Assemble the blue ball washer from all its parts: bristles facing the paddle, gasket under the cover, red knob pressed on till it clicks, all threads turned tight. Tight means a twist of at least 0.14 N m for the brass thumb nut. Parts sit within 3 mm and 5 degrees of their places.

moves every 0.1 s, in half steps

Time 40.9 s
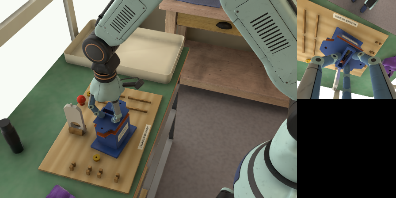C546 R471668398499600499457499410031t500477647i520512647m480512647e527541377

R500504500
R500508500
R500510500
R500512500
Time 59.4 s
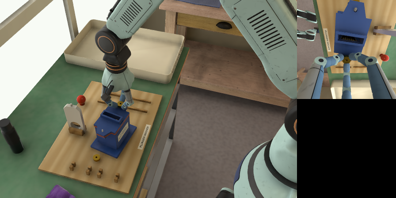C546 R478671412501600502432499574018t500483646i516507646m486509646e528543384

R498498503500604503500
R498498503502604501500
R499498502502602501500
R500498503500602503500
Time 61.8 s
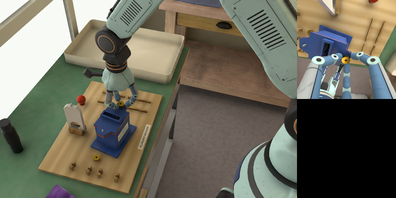C546 R478671412500600502550498586028t500479646i519510646m481512647e528543384

R500500500498390499500
R500500500498390499500t500499500i501501500
R500500500498390499500t500499500
R500500500501388498500
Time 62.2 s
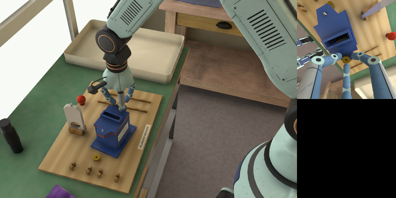C546 R478671412500600501470499595029t500477646i520511646m481511647e528543384

R500500500501390498500
R498500499498390499500
R500500500498390499500
R500500500500388497500
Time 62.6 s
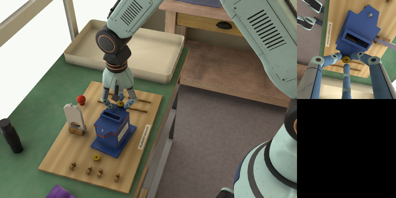C546 R478671412500600501414499550030t500477646i520511646m481511647e528542384

R500500500501390498500
R500500500500390500500
R500500500498390499500
R500500500500390497500
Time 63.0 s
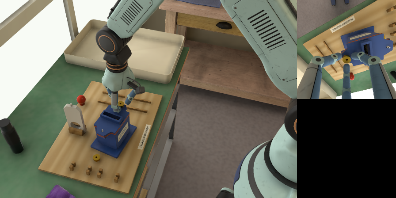C546 R478671412500600501404500470030t500477646i520511646m481511647e528542384

R500500500501388498500
R500500500500390500500
R500500500498390499500
R500500500500388497500
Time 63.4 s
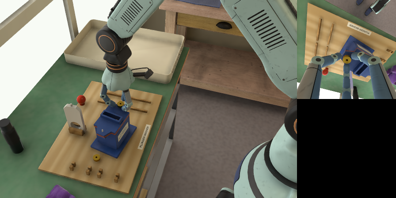C546 R478671412500600501458501409030t500477646i520511646m481511647e528542384

R500500500501388498500
R500500500500390500500
R500500500498390499500
R499500502500388497500
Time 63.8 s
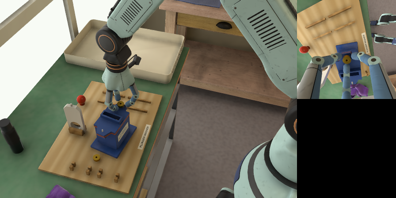C546 R478671412500600501549501413030t500477646i520511646m481511647e528543384

R500500500501396498500
R500500500500436500500
R500500500500478500500
hold
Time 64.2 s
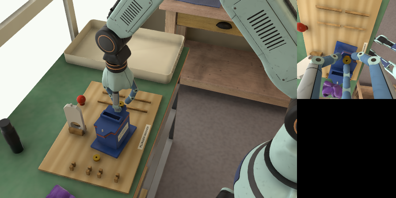C546 R478671412500600501579501438030t500477646i520511646m481511647e528543384

hold
R500500500500508500500t500505500i496498500m505497499
R500500500500520500500
R500500500499552502500t500505500m505497500
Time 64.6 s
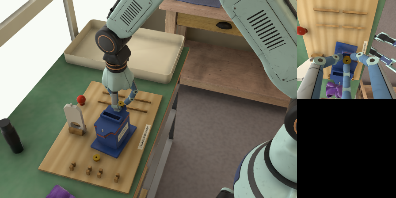C546 R478671412500600501571501429022t500482646i517510646m484510647e528543384

R500500500500584503500t500504500i496498500m499500500
R500500500502600501500i496498500m499500500
R500500500500602500500t500502499i497498499m504496498
R500500500500604500500t500505497i493497496m510493495
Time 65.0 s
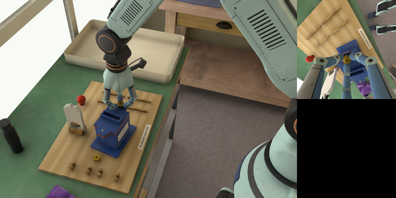C546 R478671412500600501504501400019t500484646i516508647m484510647e528542384

R500500500502604501500t500508496i489496494m512492494
R500500500500604503500
R500498500500602503500t500506497m510494495
R500498500500604500500
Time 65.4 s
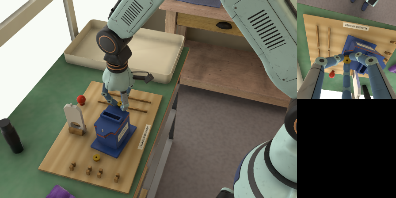C546 R478671412500600502433501426017t500485646i516507646m486509646e528542384

R497500500500604500500i488497495m509494495
R497500500500602503500
R499498502500602503500
R499498502499604502500
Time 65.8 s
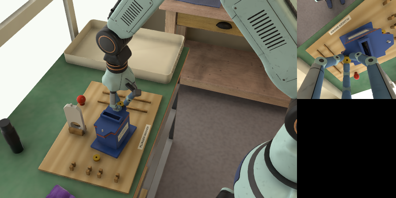C546 R478671412500600502401500485017t500484646i516507646m486508646e528543384

R497500500500604500500
R497500500502602501500
R499500502502604501500
R499500502500604503500
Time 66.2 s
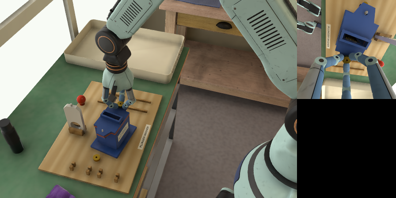C546 R478671412501600501419500559017t500484646i516507646m486508646e528543384

R499502502500604503500
R499502502502602501500
R498502503502596501500
R498502503500560500500
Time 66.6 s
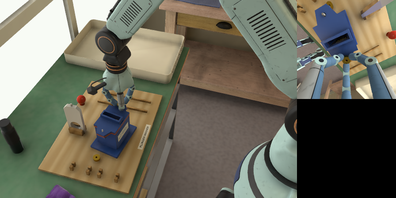C546 R478671412501600501488499599017t500483646i515506646m485508646e528543384

hold
hold
R499502502502500501500
hold
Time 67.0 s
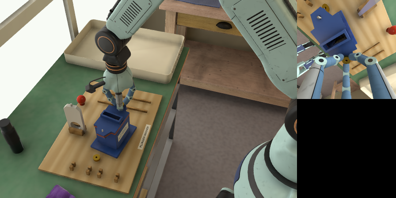C546 R478671412501600502492499600017t500483646i515506646m485508646e528543384

hold
R500502503500542500500
R500502503499584502500
R499502502500600503500m510497496
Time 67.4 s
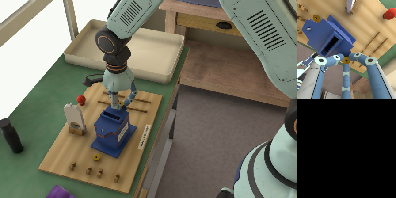C546 R478671412500600501532499595017t500484646i515507646m485508646e528543384

R499502502502602501500
R500502503502604501500
R500502503502604501500
R500502503500602500500
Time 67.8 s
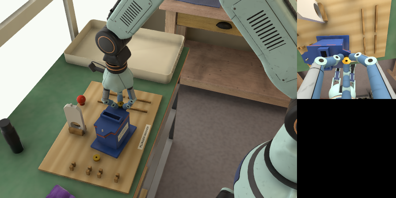C546 R478671412500600501589499546017t500484646i515507646m485508646e528543384

R500502503499602502500
R500502503502604501500i490498495m511495495
R502502501502596501500
R502502501502560501500
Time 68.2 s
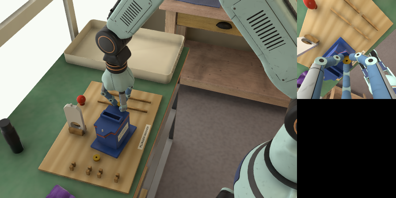C546 R478671412500600501597500476017t500484645i515507645m485509646e528543384

R502502501500522500500
hold
hold
R502500501500492500500t500503499i495499498m506498498
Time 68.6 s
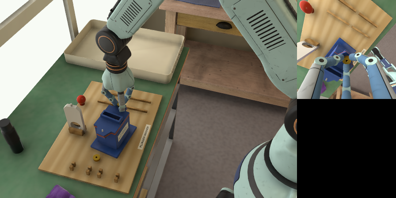C546 R478671412500600501596500472017t500484645i515507645m485509646e528543384

R502500501500478500500t500501500i500500501m501500500
R500500503501444498500t500498500i502501500m498501500
R499500502501408498500t500496500i503502500m497502500
R500502500498392499500
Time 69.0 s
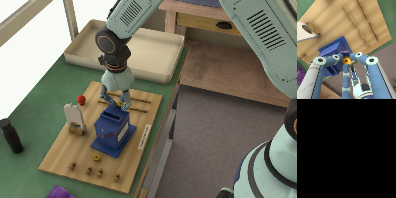C546 R478671412500600501598499522023t500481646i517509646m482510647e528543384

R501500498498390499500i502501500
R500500500500388500500t500498500i501501500m499501500
R500500500500390500500
R500500500500388497500t500498501i501501501
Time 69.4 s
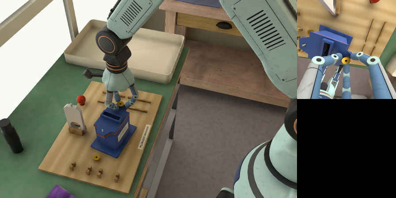C546 R478671412500600501549499587027t500479646i518510646m481511647e528543384

R500498500500390497500i501501501
R500500500500390500500
R500500500500388500500
R500500500500390497500
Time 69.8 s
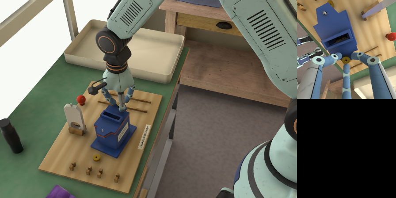C546 R478671412500600502469498595029t500478647i519511647m481511647e528543384

R500500500500388497500
R500500500498388499500
R500498500498390499500
R500500500500390500500
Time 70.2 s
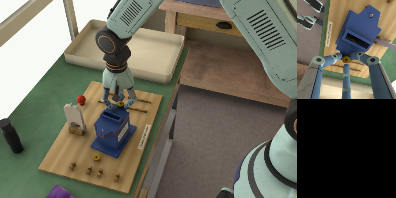C546 R478671412500600501413500549029t500478647i519511647m481511647e528543384

R500500500501390498500
R500500500500390497500
R500500500500390497500
R500500500498388499500
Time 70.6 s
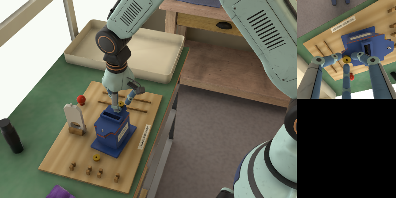C546 R478671412500600502409501459029t500478647i519511647m481511647e528543384

R500500500498388499500
R500500500500390500500
R500500500501390498500
R500500500501388498500
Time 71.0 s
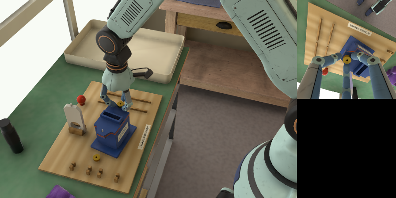C546 R478671412500600502469502405029t500478647i519511647m481511647e528543384

R500500500498388499500
R500500500498390499500
R500500500501388498500
R500500500501390498500
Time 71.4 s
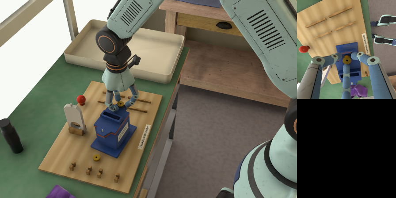C546 R478671412500600502550501414029t500478647i519511647m481511647e528543384

R500498500498398499500
R500500500498436499500
R500500500500476500500
hold
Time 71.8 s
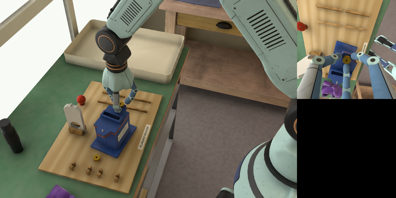C546 R478671412500600501580500439029t500478647i519511647m481511647e528543384

hold
R500500500500508500500t500506500i495498500m505497500
R500500500500520500500
R500500500502554501500t500506500i495497500m505497500
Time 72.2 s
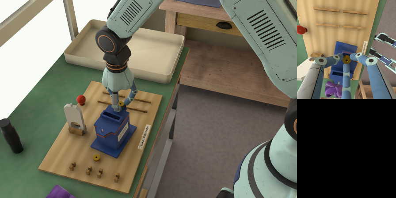C546 R478671412500600501571501430021t500483647i516509647m484510647e528543384

R500500500502590501500t500502499i498499499m502499499
R499500502499606502500t500504497i494497496m506496496
R499502502499610502500t500507496i490495494m510493494
R500500500502610501500t500507496i489495494
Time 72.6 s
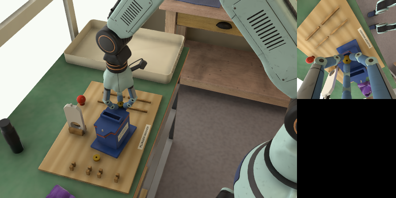C546 R478671412500600501511501401018t500484646i516508646m485510646e528543384

R500500500502610501500t500506497m509493495
R500502500502610501500i489496495
R499502502499610502500
R499502502499610502500
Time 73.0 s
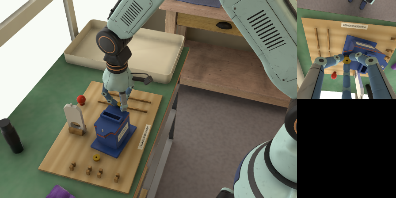C546 R478671412500600501434501425017t500484645i516508646m486509646e528543384

R499502502502600501500i489497495
R497502500502564501500
R497502500500524500500
R499502502
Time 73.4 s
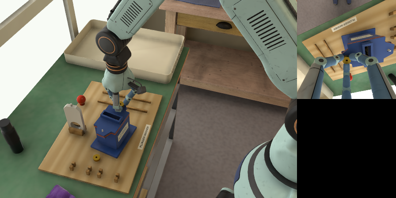C546 R478671412500600502406501465017t500484646i515507646m486508646e528543384

hold
Rt500509496i486496494m510493494
R499502502500500500500t500515493i479492489m517489490
R499502502500510500500t500516492i477491487m519488488
R499502502502542501500
R499502502500568503500
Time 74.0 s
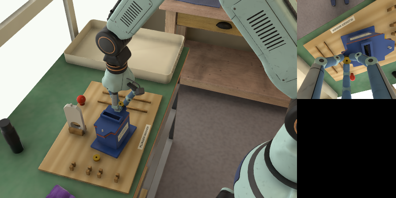C546 R478672412500600502402501478016t500485645i515507645m486508645e528543384

R499500502499552502500
hold
hold
hold
